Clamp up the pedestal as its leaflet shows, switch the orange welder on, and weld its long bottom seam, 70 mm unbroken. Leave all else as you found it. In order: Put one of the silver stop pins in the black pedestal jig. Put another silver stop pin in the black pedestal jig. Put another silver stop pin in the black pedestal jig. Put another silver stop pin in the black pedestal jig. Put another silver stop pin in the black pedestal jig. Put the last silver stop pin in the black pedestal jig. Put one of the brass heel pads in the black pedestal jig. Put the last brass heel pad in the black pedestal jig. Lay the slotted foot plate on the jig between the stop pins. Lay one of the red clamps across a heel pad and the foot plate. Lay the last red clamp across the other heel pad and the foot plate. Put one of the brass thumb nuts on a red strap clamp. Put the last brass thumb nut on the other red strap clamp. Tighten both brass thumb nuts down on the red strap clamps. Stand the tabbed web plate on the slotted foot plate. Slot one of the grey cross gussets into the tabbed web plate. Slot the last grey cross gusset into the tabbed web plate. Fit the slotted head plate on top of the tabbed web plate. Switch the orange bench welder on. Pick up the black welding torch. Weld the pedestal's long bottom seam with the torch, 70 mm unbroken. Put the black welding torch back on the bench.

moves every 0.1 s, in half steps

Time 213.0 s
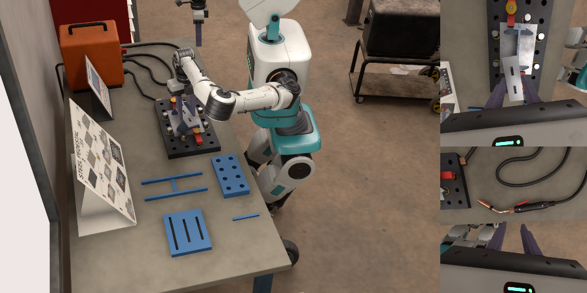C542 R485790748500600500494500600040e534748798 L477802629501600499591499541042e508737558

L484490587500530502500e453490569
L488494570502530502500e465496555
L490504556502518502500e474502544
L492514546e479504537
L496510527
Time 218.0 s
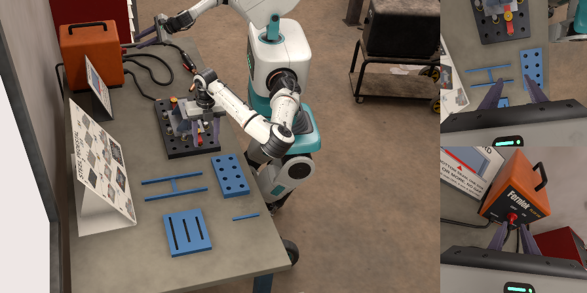C542 R414789743417553517480443580037e517749791 L497790573500600500597500525060e552749529

R475542506
R490528503
hold
R500500500
hold
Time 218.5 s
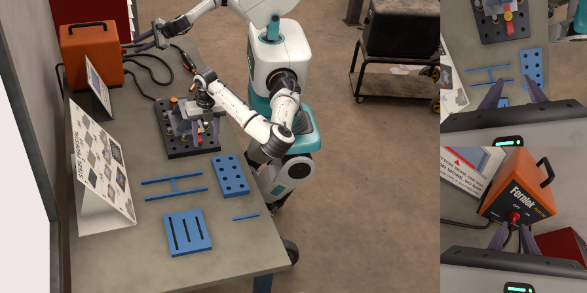C542 R412793743417553516480443580037e516751790 L497790573500600500597500525060e552749529

R496502503
R480512505
R464522505
R458526506502498500500
R460524506
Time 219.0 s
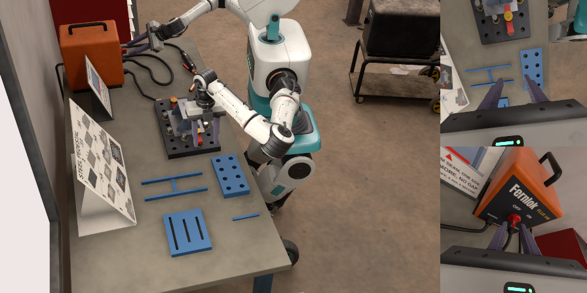C542 R404798745417553517479442579037e513752788 L497790573500600500597500525060e552749529

R466522505
R470518504
R482510503
hold
hold
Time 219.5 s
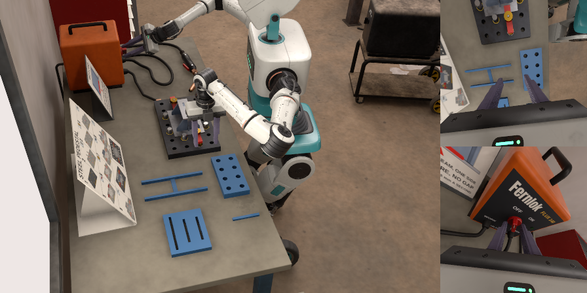C542 R399801746417553516479442579037e509753785 L497790573500600500597500525060e552749529

hold
hold
R500500500500500500463
hold
hold
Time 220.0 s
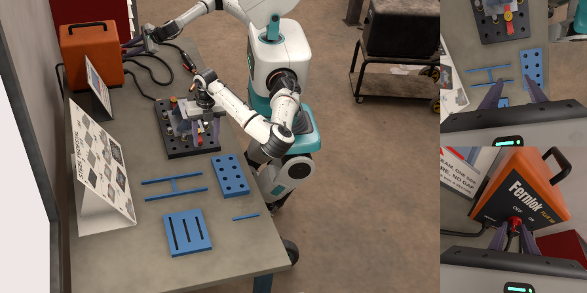C542 R399801746417553516479442579025e509753785 L497790573500600500597500525060e552749529

hold
hold
hold
R500502500492500497500
R500502500479500495500e511490509
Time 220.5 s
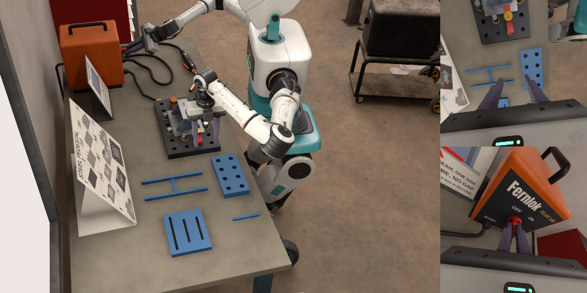C542 R399801746417555514479447582012e510753786 L497790573500600500597500525060e552749529

R500502498469500492500
R500502498466500491500
R502502498466500491500
R502502498466500491500
R502502498466500491500
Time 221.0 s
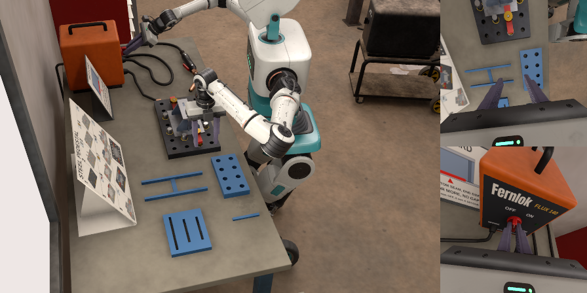C542 R399801745423563494475478594012e514752789 L497790573500600500597500525060e552748529

R502502498466500491500
R502502498466500491500
R502502498466500491500
R502502498466500491500
R502502498466500491500
